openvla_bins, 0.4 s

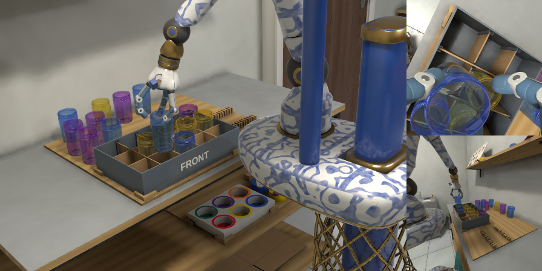R -138 -56 1489, -27 90 34, -67 -43 60, 62, tips 0 -43 147, 25 14 144, -38 24 147. Base. Camera 803, -5 -90 -43

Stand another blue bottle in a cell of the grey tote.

132 179 153 128 128 128 84 128 128 128 128 128 128 128 128 128 128 128 128
